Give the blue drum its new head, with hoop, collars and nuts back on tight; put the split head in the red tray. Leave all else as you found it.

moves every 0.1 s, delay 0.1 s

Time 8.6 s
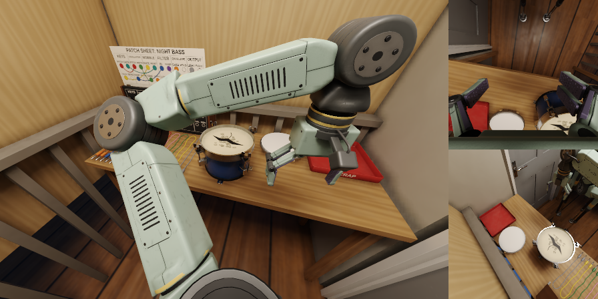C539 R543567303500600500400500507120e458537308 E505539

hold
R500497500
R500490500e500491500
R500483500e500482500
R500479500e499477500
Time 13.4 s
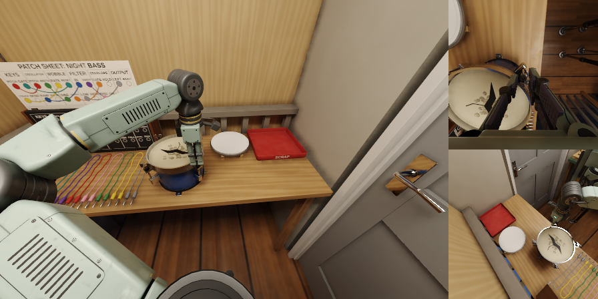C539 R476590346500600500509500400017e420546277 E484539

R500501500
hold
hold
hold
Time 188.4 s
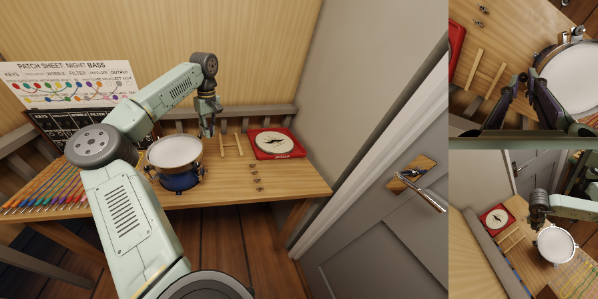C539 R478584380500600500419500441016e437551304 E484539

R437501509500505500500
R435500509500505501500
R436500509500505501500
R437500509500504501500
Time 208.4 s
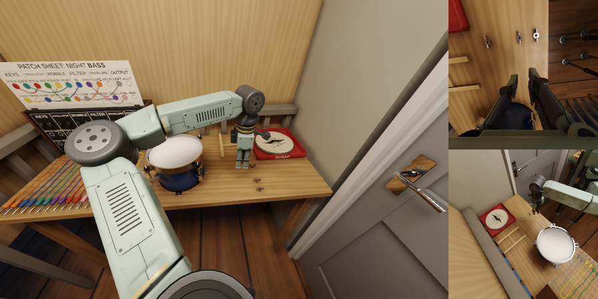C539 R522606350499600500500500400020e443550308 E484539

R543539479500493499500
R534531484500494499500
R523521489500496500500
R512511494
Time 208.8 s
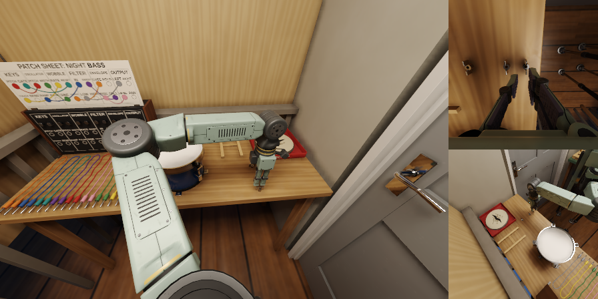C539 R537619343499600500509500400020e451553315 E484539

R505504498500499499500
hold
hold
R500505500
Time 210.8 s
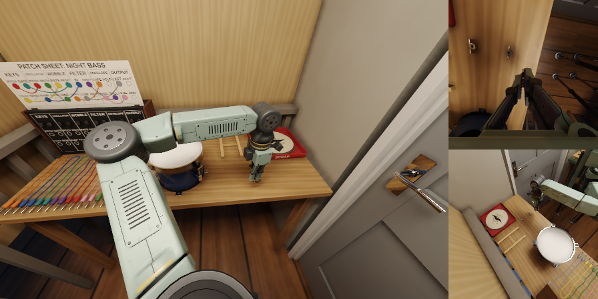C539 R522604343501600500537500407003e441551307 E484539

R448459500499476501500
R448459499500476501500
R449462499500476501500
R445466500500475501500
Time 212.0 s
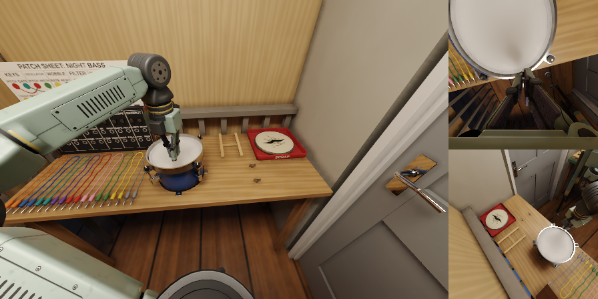C539 R452581342500600500600500493003e417541261 E484539

R442501499500473500500
R452505500500478501500
R467509500500485501500
R484512500500492501500
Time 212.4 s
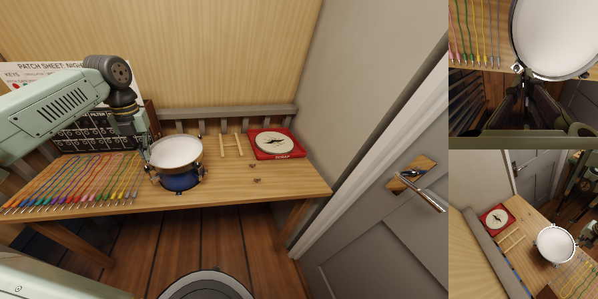C539 R432582341501600500597500524003e416542255 E484539

R493513500
R498509500
R500503500500500500500
hold
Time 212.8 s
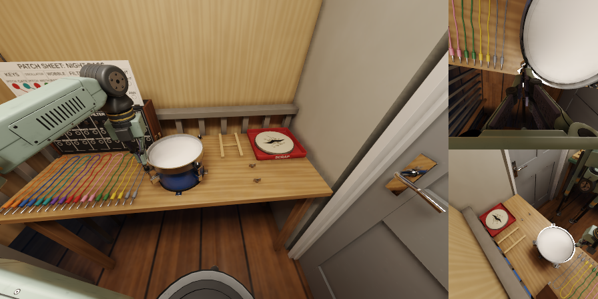C539 R430586341500600500596500527003e415543254 E484539

hold
R500503500
R500507500
R500509500
R500508500
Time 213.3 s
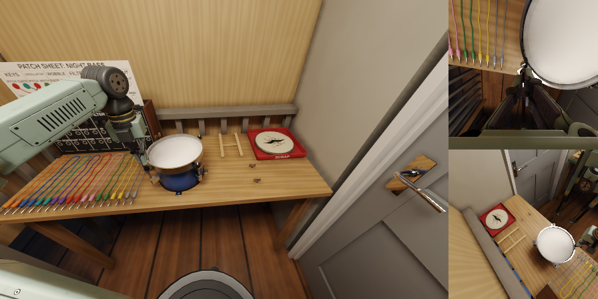C539 R430588341500600500596500527003e414544254 E484539

hold
hold
R500500499
R500496499
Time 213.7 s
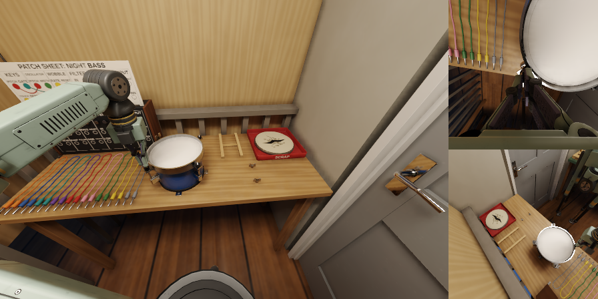C539 R430589341500600500596500527003e414544254 E484539

R500493499
R501490499
hold
hold
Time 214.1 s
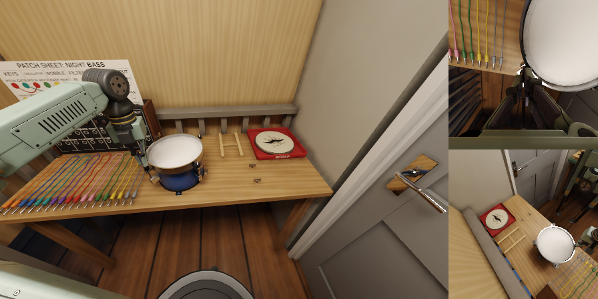C539 R430586341500600500596500527003e415543254 E484539

R500498500
hold
hold
R500500500
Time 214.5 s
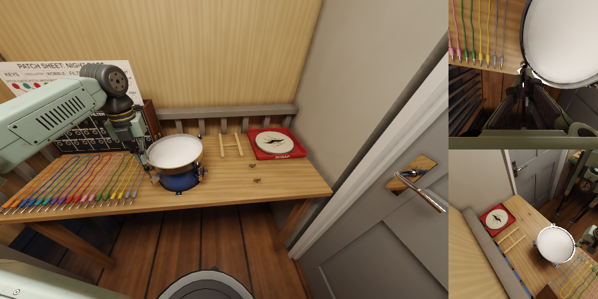C539 R430586341500600500596500527003e415543254 E484539

R500502500
R500506500
R500508499
R500508500
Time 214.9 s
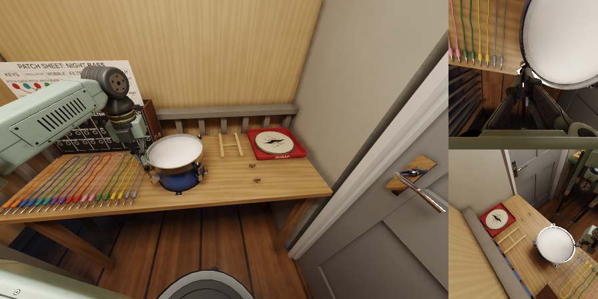C539 R430587341500600500596500527003e415544254 E484539

R500507499
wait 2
R500500499
R500496499
R501493499
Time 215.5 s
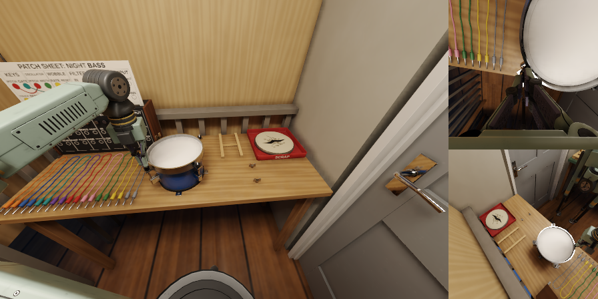C539 R430588341500600500596500527003e414544253 E484539

R501490499
hold
hold
R500498500
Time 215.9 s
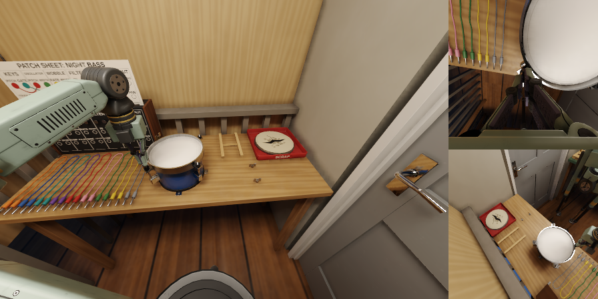C539 R430586341500600500596500527003e415543254 E484539

hold
hold
hold
R500503500
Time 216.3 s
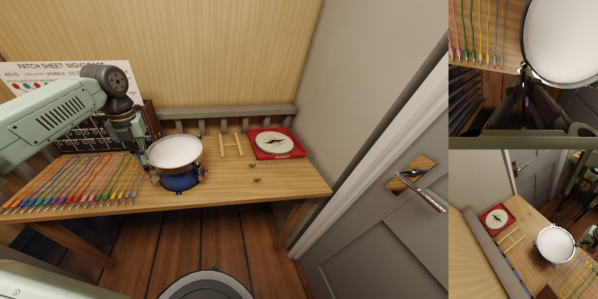C539 R430586341500600500596500527003e415543254 E484539

R501506500
R501508500
R501509499
R500509499
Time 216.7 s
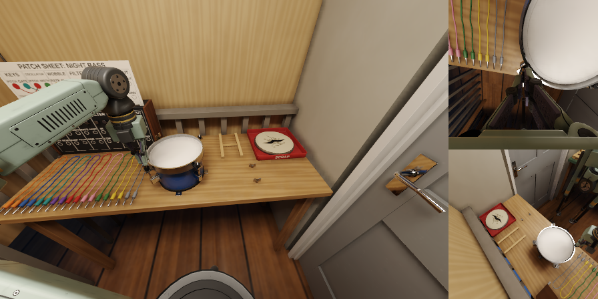C539 R430588341499600500596500527003e414544253 E484539

hold
hold
R502500499
R502496499
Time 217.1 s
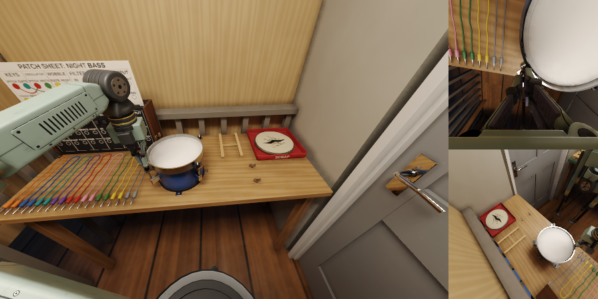C539 R430589341500600500596500527003e414544253 E484539

R502493499
R502490499
hold
R502490499
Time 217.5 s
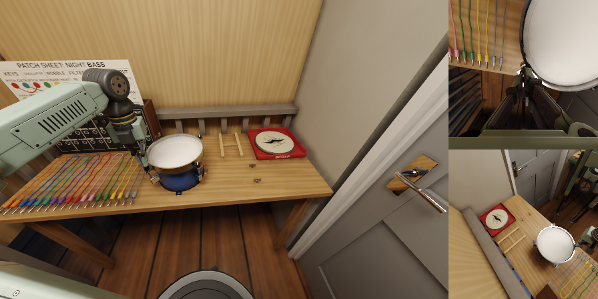C539 R431586341500600500596500527003e415543254 E484539

hold
hold
hold
hold
R499503500
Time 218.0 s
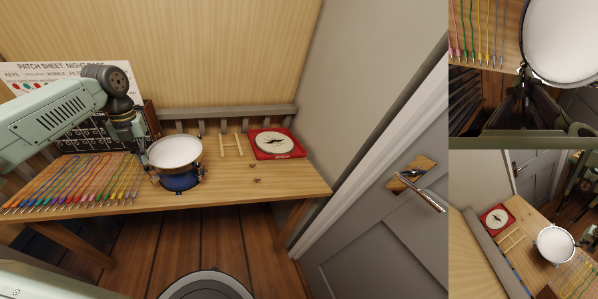C539 R431586341500600500596500527003e415543254 E484539

R499506501
R499508501
R500509501
R500506500
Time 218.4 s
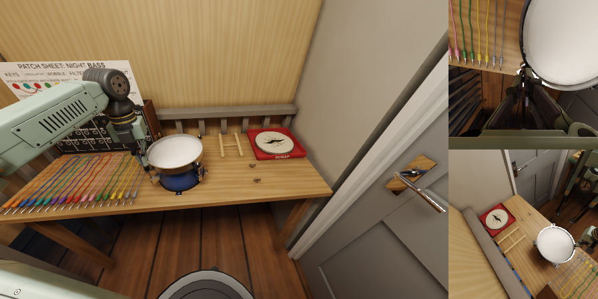C539 R430589341500600500596500527003e414544254 E484539

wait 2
R501500500
R501496500
R501493500
R501490500
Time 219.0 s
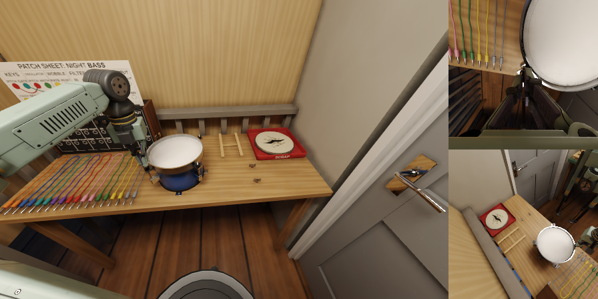C539 R430588341500600500596500527003e415544253 E484539

hold
hold
R500498500
hold
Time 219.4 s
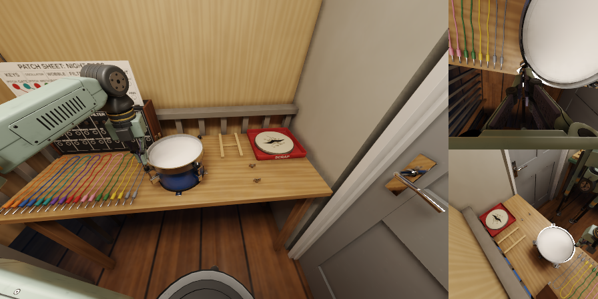C539 R430586341500600500596500527003e415543254 E484539

R499501500
R500504499
R499507498
R499508499
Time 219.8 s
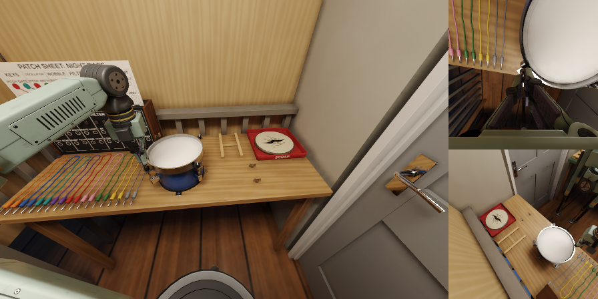C539 R430587341500600500596500527003e415544254 E484539

R499508499
hold
R500503499
hold
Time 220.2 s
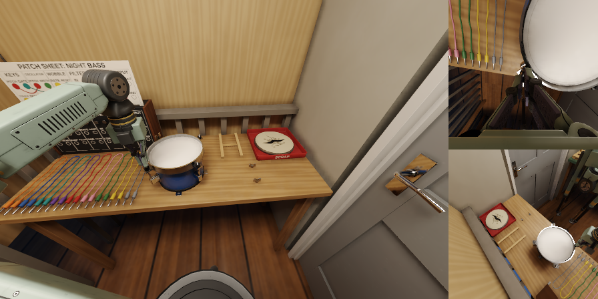C539 R430589341500600500596500527003e414544253 E484539

hold
R500500499
R500496499
R500493499
R500490499
hold
R500490499
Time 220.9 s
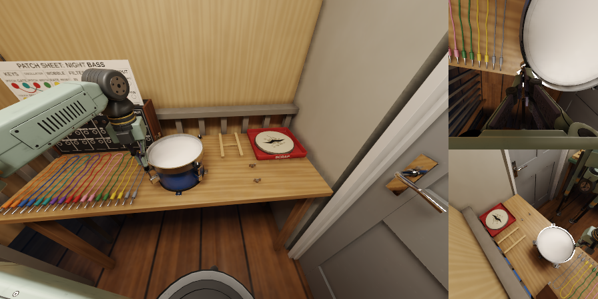C539 R430587341500600500596500527003e415543253 E484539

hold
hold
hold
hold
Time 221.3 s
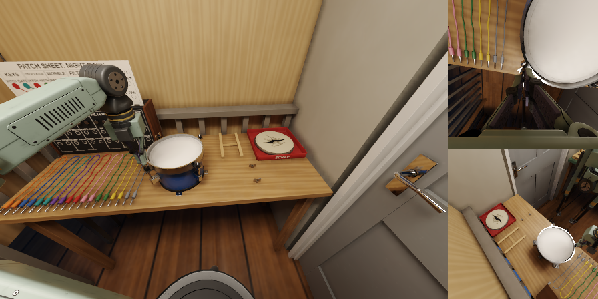C539 R430586341500600500596500527003e415543254 E484539

R500503501
R500506501
R500507501
R500507500
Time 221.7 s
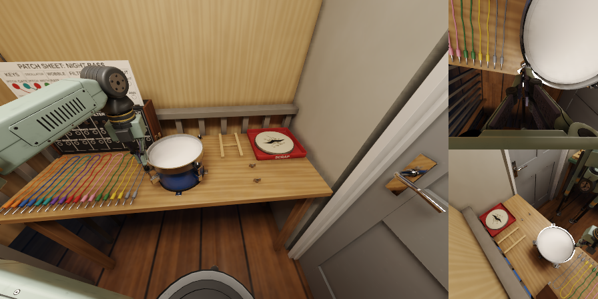C539 R430588341500600500596500527003e415544254 E484539

hold
R500502500
hold
hold
R500501500500522500500
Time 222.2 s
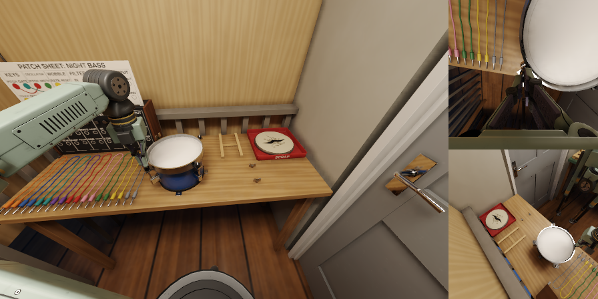C539 R430589341500600500596500527003e414544254 E484539

R500501500500544500500
R500501500500556500500
R500502500500554500514
R501501500500535500500
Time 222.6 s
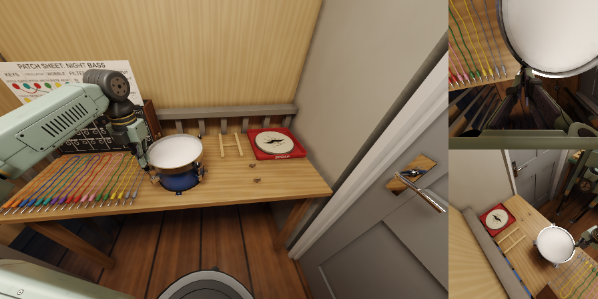C539 R430589341500600500592500461003e412550255 E484539

R501501500500515500500
hold
R500500500
hold
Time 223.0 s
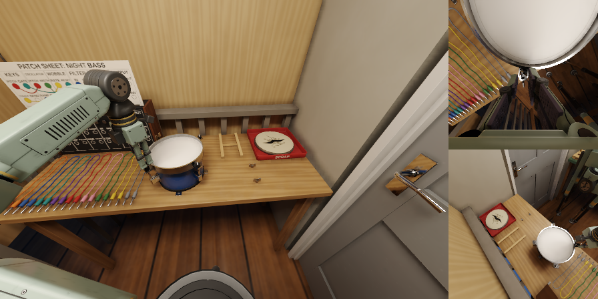C539 R430589341500600500586500449020e412552256 E484539

hold
R500495500
R500490500
R500491500
R500496500
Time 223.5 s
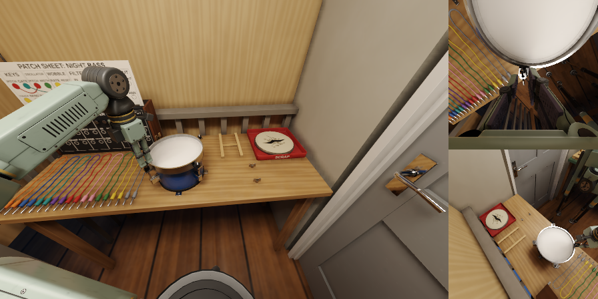C539 R430586341500600500586500449020e412550256 E484539

hold
hold
R489500503500500500480
R479501506
R482506505
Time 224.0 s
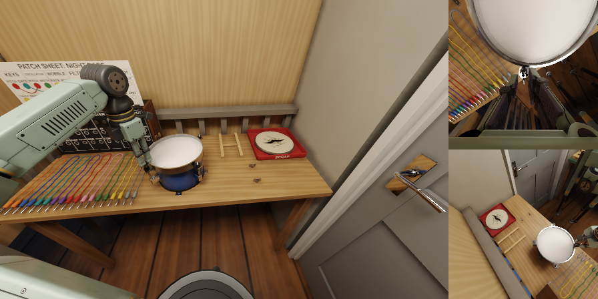C539 R427586342500600500586500449016e412551257 E484539

R495511505
R511509518
R523504528500501500500
R531501513500502500500
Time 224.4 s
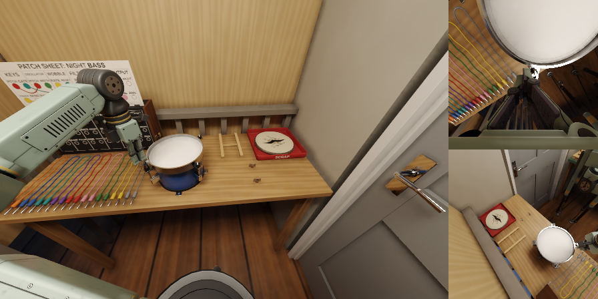C539 R427589347500600500586500449000e413552263 E484539

R529500486
R516499465501502500500
R500499459
R479500466499501499500
